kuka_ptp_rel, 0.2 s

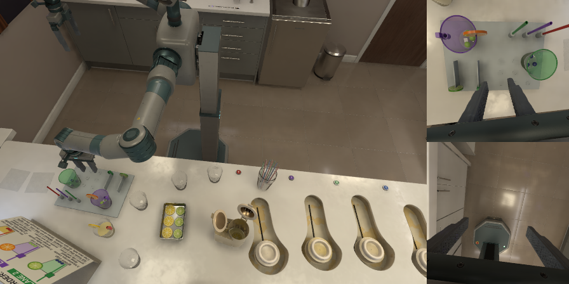R joints 112 12 -90 79 -70 98 -112, 620 1 397, 0 0 -100, 0 -100 0, 128. L joints 32 100 -47 113 91 -70 -71, 402 615 142, 7 1 -100, 100 5 7, 43. Torso joints 845. Base. Camera -222 1100 1202, 4 -55 -83, -100 -9 1

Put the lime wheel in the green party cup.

R: PTP_REL {A1 0.04, A2 -0.06, A3 0.01, A4 -0.01, A5 0.02, A6 0.02, A7 0.05}
L: PTP_REL {A1 -0.28, A2 6.31, A3 -6.83, A4 5.90, A5 -0.17, A6 9.00, A7 -2.18}
L: GRIP(50.1)
